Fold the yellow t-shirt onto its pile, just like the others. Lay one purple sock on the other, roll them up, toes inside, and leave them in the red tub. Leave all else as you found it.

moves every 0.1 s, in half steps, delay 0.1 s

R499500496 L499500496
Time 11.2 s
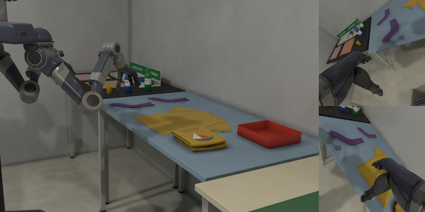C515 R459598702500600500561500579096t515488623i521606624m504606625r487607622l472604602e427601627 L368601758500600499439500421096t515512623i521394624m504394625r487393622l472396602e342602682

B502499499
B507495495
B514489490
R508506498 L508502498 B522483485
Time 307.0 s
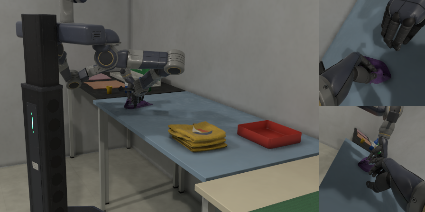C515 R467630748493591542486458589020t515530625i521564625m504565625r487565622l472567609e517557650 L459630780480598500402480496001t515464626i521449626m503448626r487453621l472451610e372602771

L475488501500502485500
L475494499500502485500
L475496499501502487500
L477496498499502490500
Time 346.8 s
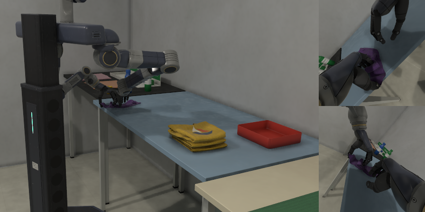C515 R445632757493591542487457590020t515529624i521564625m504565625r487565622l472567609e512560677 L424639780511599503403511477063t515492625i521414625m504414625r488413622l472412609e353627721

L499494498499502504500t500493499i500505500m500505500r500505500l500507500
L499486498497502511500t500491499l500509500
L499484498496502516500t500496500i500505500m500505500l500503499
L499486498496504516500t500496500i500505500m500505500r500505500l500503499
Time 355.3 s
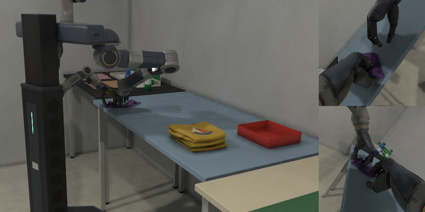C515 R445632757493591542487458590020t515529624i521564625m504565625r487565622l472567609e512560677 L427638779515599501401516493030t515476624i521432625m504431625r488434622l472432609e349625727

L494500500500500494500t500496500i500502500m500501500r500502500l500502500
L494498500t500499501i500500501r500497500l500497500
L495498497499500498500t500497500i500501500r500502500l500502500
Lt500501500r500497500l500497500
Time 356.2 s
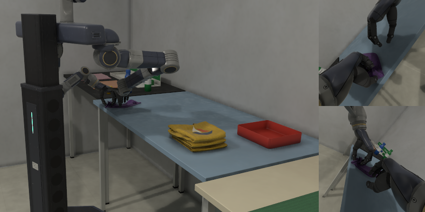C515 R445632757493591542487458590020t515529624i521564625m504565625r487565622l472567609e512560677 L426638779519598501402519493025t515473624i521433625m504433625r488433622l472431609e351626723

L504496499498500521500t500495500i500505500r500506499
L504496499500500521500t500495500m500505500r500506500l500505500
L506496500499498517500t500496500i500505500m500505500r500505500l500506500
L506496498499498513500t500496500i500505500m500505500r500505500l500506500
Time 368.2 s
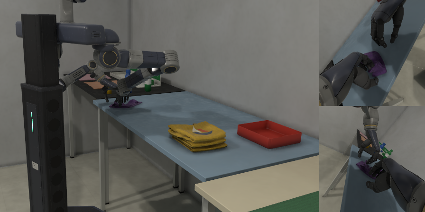C515 R445632757493591542487458590020t515529624i521564625m504565625r487565622l472567609e512560677 L430634783506600500400506504037t515479624i521427625m504427626r487427622l472425609e346619747

L503510497
L506508498
L510506497
L510506497e499496511
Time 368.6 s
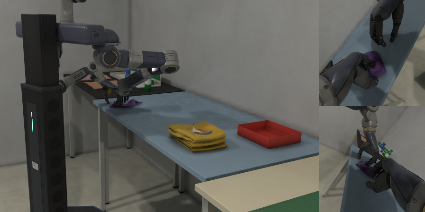C515 R445632757493591542487458590020t515529624i521564625m504565625r487565622l472567609e512560677 L431636783507600500400507504037t515479624i521427625m504427626r487427622l472425609e346620745

L508506498e498496509
L506504498501500502500
L504502499
L503502497501500502500
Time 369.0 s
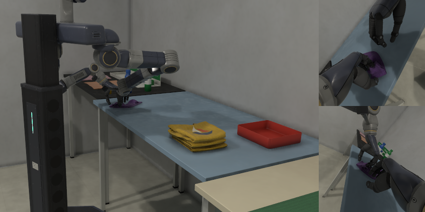C515 R445632757493591542487458590020t515529624i521564625m504565625r487565622l472567609e512560677 L433638783506600500400506504037t515479624i521427625m504427626r487427622l472425609e346619747

hold
L499500498
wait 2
L496502499t500504500i500496500m500495499r500496500l500496500
L492504500t500507500i500493500m500491499r500493500l500493500
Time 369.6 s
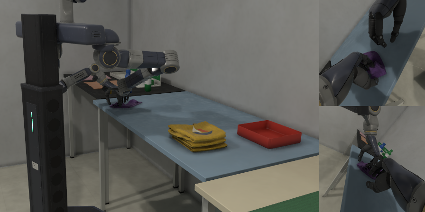C515 R445632757493591542487458590020t515529624i521564625m504565625r487565622l472567609e512560677 L433638783505600500400505504037t515479624i521427625m504427626r487427622l472425609e346619747

L485504500m500490499
L482502501i500495500m500492500
L478500502
L471500502
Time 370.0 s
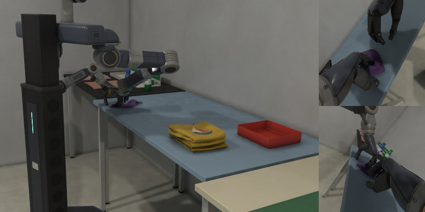C515 R445632757493591542487457590020t515529624i521564625m504565625r487565622l472567609e512560677 L430639784506600500400506504053t515486624i521419625m504417624r487420622l472418609e345620745

L469500502501502502500m499500501
L469500502m499501501
L469500502500502500500m500502501
L472500504i500501500m500503500
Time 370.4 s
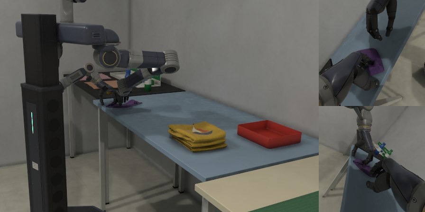C515 R445632757493591542487458590020t515529624i521564625m504565625r487565622l472567609e512560677 L423639784505600500400505505054t515486624i521418625m503417625r487420622l472418609e344621742

L472500504500502500500i500502500
L474502503499502498500m500503500
L476502503499502498500
L476502503499502496500i499502501
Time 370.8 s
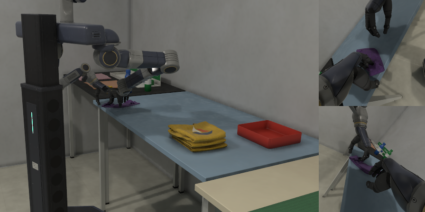C515 R445632757493591542487458590020t515529624i521564625m504565625r487565622l472567609e512560677 L417639785507600500400507506052t515486624i521419625m504419625r487420622l472418609e343622738

L480502502500502494500
L484502502500500492500
L488504501499500488500
L489506499498500484500
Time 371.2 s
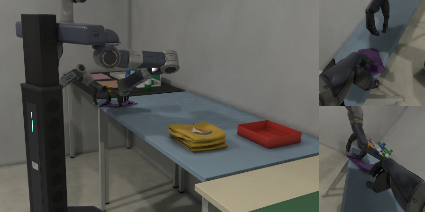C515 R445632757493591542487458590020t515529624i521564625m504565625r487565622l472567609e512560677 L414639786513599499401513507051t515486624i520420626m504420625r487420622l472418609e343623734

L489508499498500478500i501501499
L492510500498500471500m501501500
L494512500497500468500
L496512499497500468500
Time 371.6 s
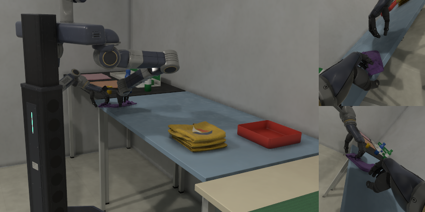C515 R445632757493591542487458590020t515529624i521564625m504565625r487565622l472567609e512560677 L413641786532595498406532507051t515486624i521421625m504420625r487420622l472418609e346625726

L498506499498500480500
hold
L499500498
Lm499500500
Lt500496500i500504500m499505500r500504500l500504500
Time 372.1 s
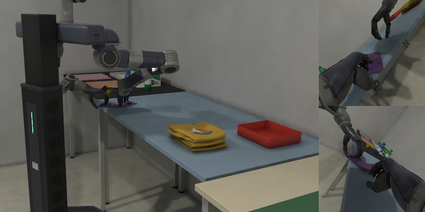C515 R445632757493591542487458590020t515529624i521564625m504565625r487565622l472567609e512560677 L413642786544590497410544506051t515486624i521421625m505421625r487420622l472418609e350626722

L499500498501498498500t500488500i500512500m500512500r500512500l500512500
L497498497501494496500m500512500r500512500
L497500497498494494500t500489500i500512500m500513500r500512500l500511500
L498502499500494494500t500491500m500506499r500506500
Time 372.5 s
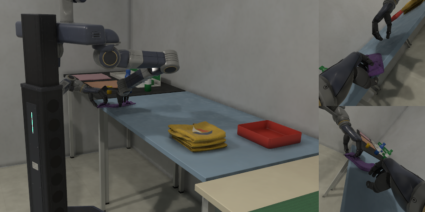C515 R445632757493591542487457590020t515529624i521564625m504565625r487565622l472567609e512560677 L413641786546589498411546504032t515476624i521430625m504430626r487431622l472429609e351626720

L499502498500492494500t500493501r500506500l501505500
L499502498500492494500t500498500i500506499m500500499l501504500
L499502498499492496500t500501500i500502500m500501500r500504500l500504500
L501500498499492498500t500496499i500505499m500503500r500504500l500504500
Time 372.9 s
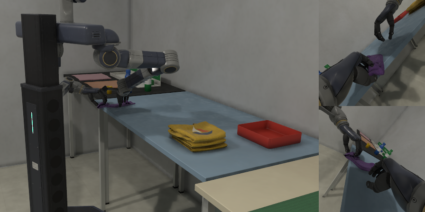C515 R445632757493591542487458590020t515529624i521564625m504565625r487565622l472567609e512560677 L413641786551586501414551500021t515470625i521435626m504433625r487437622l473435609e355627716

L501498498500494506500t501491498i499506499m500504500
L504496499500496515500t501489497i499507498m500504499
L504494499500498521500t501493498m500503499r500502500l500501500
L504494499499498525500t500496499i500504499m500502500l500502500
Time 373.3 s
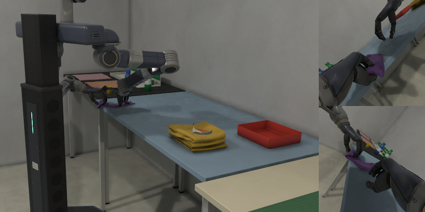C515 R445632757493591542487457590020t515529624i521564625m504565625r487565622l472567609e512560677 L413641786545589502411545496013t516465623i521439625m504436625r487441622l472439609e357627714

L506494500499500527500
L506492500499500527500t499498499m500501500
L506494498499498527500t500496499i500503500m500502500r500501500
L506494498499498527500t500495499
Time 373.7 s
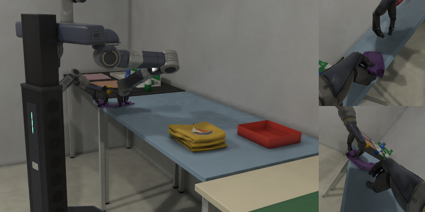C515 R445632757493591542487457590020t515529624i521564625m504565625r487565622l472567609e512560677 L414639786526597501404526495008t516462623i521441624m504438624r487442622l472441609e351626721

L506494498498500530500t500500501i500501500m500500501l500501500
L506496498498500530500t499502501r500502500l500502500
L508496498498498530500i500501500m500501500
L508496498499498527500r500502499l500502500
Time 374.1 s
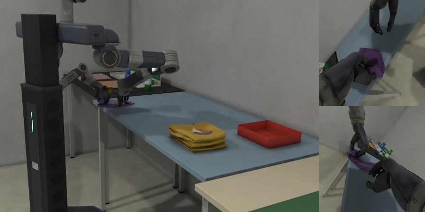C515 R445632757493591542487458590020t515529624i521564625m504565625r487565622l472567609e512560677 L415639786503600500400503494007t515462623i521441625m504439625r487443622l472442609e345624733

L504496499500500516500
L499498498500500506500t500501500
Lr500501500
hold
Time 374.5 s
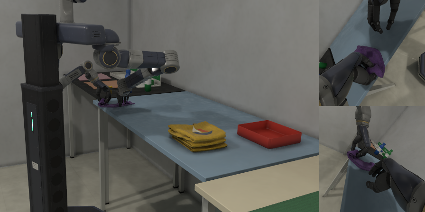C515 R445632757493591542487458590020t515529624i521564625m504565625r487565622l472567609e512560677 L415638786492600499401492493008t515464623i521442625m504440625r487445621l472443609e343621741

Lt500501500i500499500
L499498498501498496500t500502501i500498501m500498501r500498500l500498500
L501494498501496487500t500508501i500492501m500493501r500490501l500492501
L501492498501498483500t500514501i500486501m500487501r500486500l499485500
L503492495501502483500t500515500i500486500m500487500r500483500l500484500
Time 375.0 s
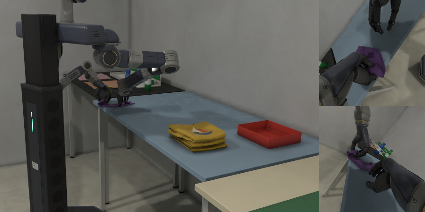C515 R445632757493591542487458590020t515529624i521564625m504565625r487565622l472567609e512560677 L416637786497600500400497492013t515467624i521440626m504438625r487443622l472441610e344622739

L503492497502504485500t500510500
L506494498501504487500r500492500l501493499
L507494496499504490500r500497500
L509494495500504494500i500499500
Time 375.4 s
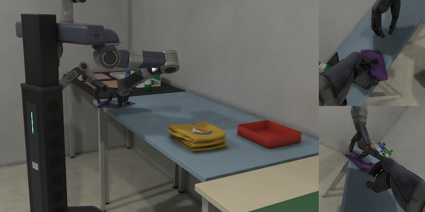C515 R445632757493591542487458590020t515529624i521564625m504565625r487565622l472567609e512560677 L417636785508600501401508494040t515481624i521426626m504426625r487426622l472425610e345623734

L510494497501504498500l500499500
L512494497500504500500
L513494496500504500500
L512494497500504500500
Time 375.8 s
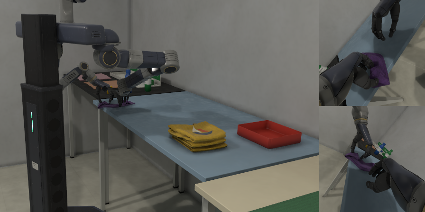C515 R445632757493591542487458590020t515529624i521564625m504565625r487565622l472567609e512560677 L420635785511599500401511497041t515481625i521425626m504425625r487425622l472423609e345623735

L509496495
hold
hold
hold
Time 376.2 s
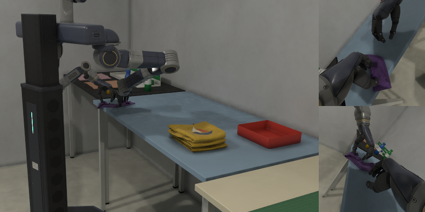C515 R445632757493591542487458590020t515529624i521564625m504565625r487565622l472567609e512560677 L422634785511599500401511499041t515481625i521425626m504425625r487425622l472423609e345622738

L496494499500502500500t500498500i500502500r500506500l500506500
L490490501501504498500t500493499i500504499m500502499
L485490500500506494500t500496500i500504500m500504500r500503500l500503500
L484492500500506492500i500502500m500501500r500503500l500503500
L480496502500506492500t501495499i500503500m500502500
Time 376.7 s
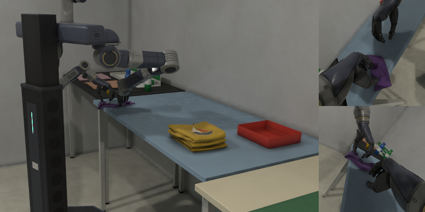C515 R445632757493591542487458590020t515529624i521564625m504565625r487565622l472567609e512560677 L420633785513599500401513502034t515477624i521428625m504427625r487430622l472428609e344622737

L475500501499506490500t500499500i500501500m500501500r500499500l500499500
L473504501500506484500t500496499i500503499r500498500l500498500
L473504501499504482500t500502500i501500500m500502500
L473504501499504482500i500499500
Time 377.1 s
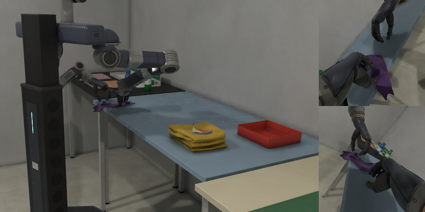C515 R445632757493591542487458590020t515529624i521564625m504565625r487565622l472567609e512560677 L415633785522597499403522506030t515474624i521431625m504429625r487430622l472428609e344624732

L475506501498504480500t500502501i500499501
L479508500498504478500
L483510499498504478500
L484512500498504478500
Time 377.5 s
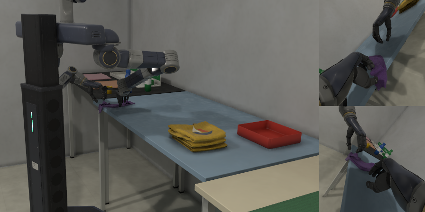C515 R445632757493591542487458590020t515529624i521564625m504565625r487565622l472567609e512560677 L411634786538593497408538509031t515476624i521430626m504430625r487429622l472428609e347625726

L485514500495504476500
L487516499495502476500
L491518498497502476500
L493516498498502478500
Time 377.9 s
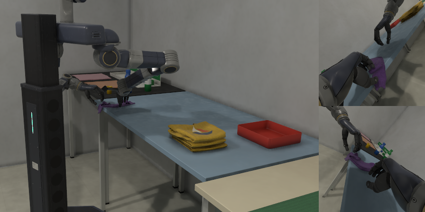C515 R445632757493591542487458590020t515529624i521564625m504565625r487565622l472567609e512560677 L408637786554584494417554510030t515476625i521430626m504430625r487429622l472428609e349626722

L498516499497500480500
L498516499497500480500
L498518499498500480500
L499518498499500482500
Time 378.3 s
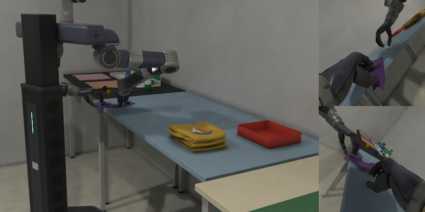C515 R445632757493591542487458590020t515529624i521564625m504565625r487565622l472567609e512560677 L408640786567573492427568509030t515476625i521430626m504430625r487429622l472428609e351626721

L499518496498500484500
L499510498497500490500
L499502498499500496500
hold
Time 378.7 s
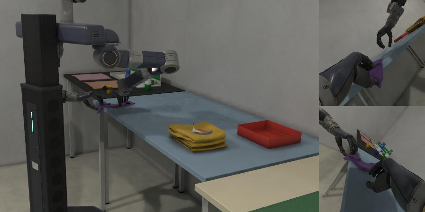C515 R445632757493591542487458590020t515529624i521564625m504565625r487565622l472567609e512560677 L408644786576565490436576508030t515476625i521430626m504430625r487429622l472428609e351626721

hold
L502482499502500514500t500495500i500505500m500504501r500505500l500504500
L504466499504500528500l500505500
L505462496505500532500t500498500i500502500m499500500r500506500l500506500
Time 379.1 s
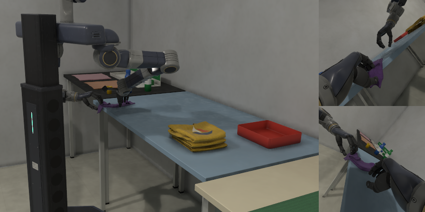C515 R445632757493591542487458590020t515529624i521564625m504565625r487565622l472567609e512560677 L408642786573568491433574508029t515475625i521431626m504431625r487430622l472428609e351626721

L506466498504500530500t500494499i500504499m500502499r500507500l500507500
L508470498504500530500t500499500i500501500r500501500l501500500e478494519
L510474497505500532500
L514476498505498532500t500502500i500499500m500501500r500497500
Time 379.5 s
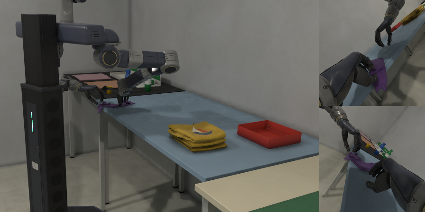C515 R445632757493591542487457590020t515529624i521564625m504565625r487565622l472567609e512560677 L409636786554584493417555510019t515469624i521436625m504434625r487438622l472435609e349626723

L520478497503498532500l500499500
L522482496502498531500
L522486496504498528500
L526490495504498528500
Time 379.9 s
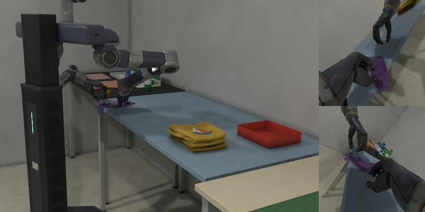C515 R445632757493591542487458590020t515529624i521564625m504565625r487565622l472567609e512560677 L412632786532595496406532510021t515471624i521435625m504435625r487435622l473433609e344624731

L530494496504498528500
L532496495503498526500
L532496495503498524500
L530496496504500522500
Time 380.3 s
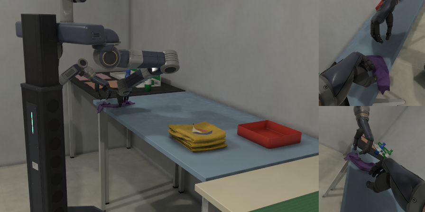C515 R445632757493591542487458590020t515529624i521564625m504565625r487565622l472567609e512560677 L418630785510599499401511509021t515471624i521435625m504435625r487435622l473433609e342620743

L526498497503500520500
L524504497502500516500
L522510496502500514500
L520514497502500514500
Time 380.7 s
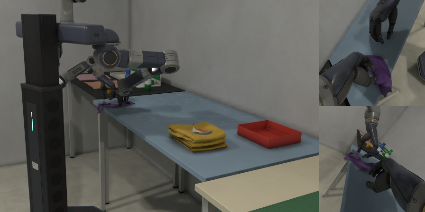C515 R445632757493591542487458590020t515529624i521564625m504565625r487565622l472567609e512560677 L424631785495600501401495509021t515471624i521435625m504435625r487435622l473433609e344615754

L516514498501500512500
L508508498502500506500
hold
hold
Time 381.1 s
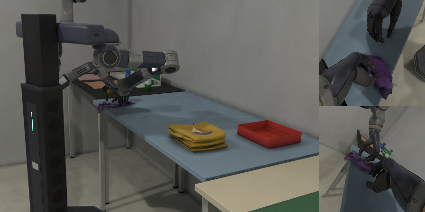C515 R445632757493591542487458590020t515529624i521564625m504565625r487565622l472567609e512560677 L427633785486599501401486509021t515471624i521435625m504435625r487435622l473433609e347613758

hold
L501506498501500504500
L504512499500498508500
L502514499
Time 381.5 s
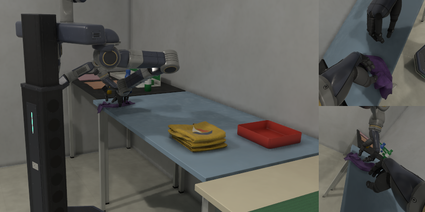C515 R445632757493591542487458590020t515529624i521564625m504565625r487565622l472567609e512560677 L427634785485599502402485509021t515471624i521435625m504435625r487435622l473433609e347613758

L501514498501502502500e499498502
L501514496e496500501
L501514498500502500500
hold
